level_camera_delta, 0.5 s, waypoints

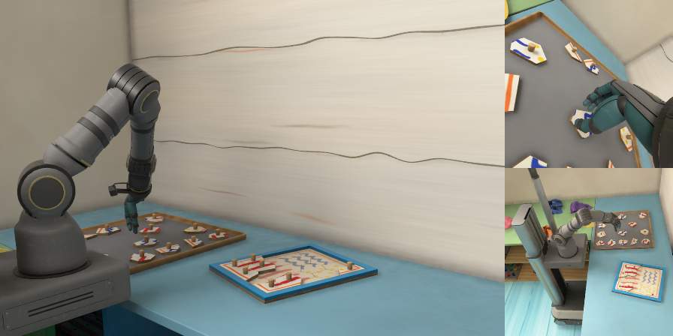R -337 404 1548, 2 100 -3, -40 3 92, 27, tips 13 19 104, 18 59 105, 4 59 105. Base. Camera 1228, -1 16 99, 100 3 0

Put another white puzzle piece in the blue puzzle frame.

R344505594502479502499t500500500i500500500m500500500 B500500500
